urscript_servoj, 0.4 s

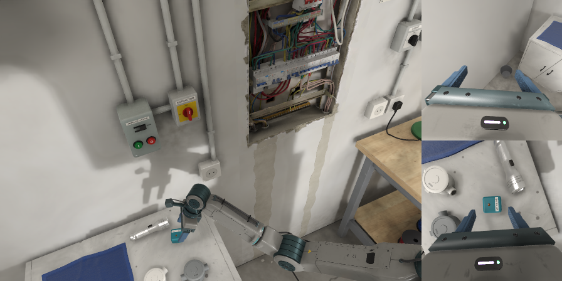R joints 57 5 59 16 -94 -29, 836 -250 78, 37 21 -90, 49 -87 0, 74. L joints 21 115 81 -69 65 -19, 504 707 522, 76 12 -64, -6 -97 -25, 110. Torso joints 731. Camera 414 234 1103, 33 -65 -68, -92 -38 -9
servoj([0.9982, 0.0910, 1.0300, 0.2878, -1.6438, -0.4993]) # right
rq_move(83) # right
servoj([0.3751, 2.0043, 1.4150, -1.1961, 1.1302, -0.3363]) # left
rq_move(0) # left
set_torso([0.731])

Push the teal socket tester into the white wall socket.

servoj([1.0049, 0.0727, 0.9192, 0.2635, -1.5362, -0.4894]) # right
rq_move(102) # right
servoj([0.3766, 2.0039, 1.4156, -1.1970, 1.1311, -0.3358]) # left
